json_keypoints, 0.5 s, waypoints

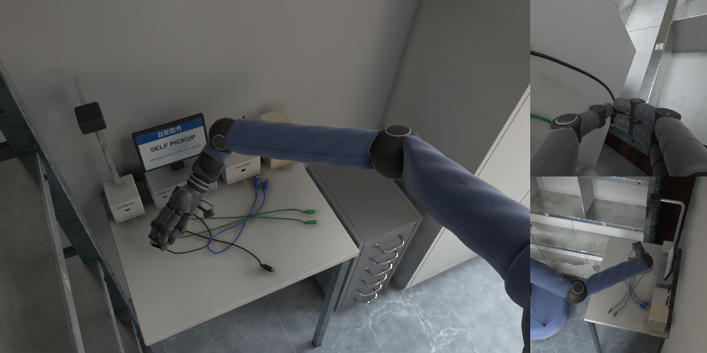R 838 154 80, -28 77 -57, -23 53 82, 0, tips 0 -20 179, 15 1 169, -15 4 173. Base. Camera 166 247 1166, 53 -33 -78, -51 -86 2
{"arm": {"points": [871.3, 61.2, 148.6, 840.2, 148.3, 71.5, 835.7, 158.8, 87.8], "thumb": [0.0, -19.9, 179.2], "index": [15.2, 1.0, 168.9], "middle": [-15.2, 3.8, 172.8]}, "base": [0.0, 0.0, 0.000]}

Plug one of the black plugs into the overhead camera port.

{"arm": {"points": [876.2, 66.3, 113.4, 890.0, 176.3, 66.3, 890.1, 182.6, 85.2], "thumb": [0.0, 11.0, 164.1], "index": [15.2, -17.2, 156.7], "middle": [-15.2, -14.8, 162.0]}}
